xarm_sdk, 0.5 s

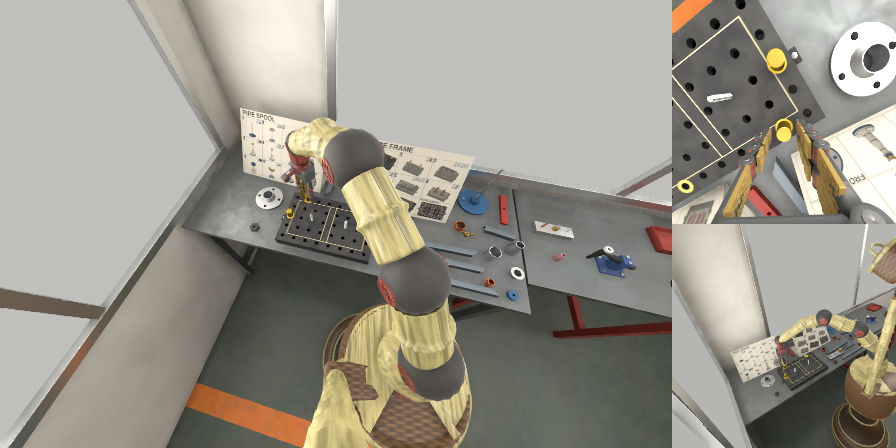R 638 368 86, -1 -1 -100, 65 76 -1, 40. Base. Camera 46 202 888, 49 3 -87, 7 -100 0
arm.set_servo_cartesian([638.5, 367.5, 85.8, -179.5, 0.0, 139.4])
arm.set_gripper_position(260)
base.move(0.0, 0.0, 0.0)

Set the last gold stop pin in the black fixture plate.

arm.set_servo_cartesian([602.6, 294.4, 131.1, -179.8, -0.2, 140.9])
arm.set_gripper_position(298)
base.move(0.0, -0.1, 0.0)
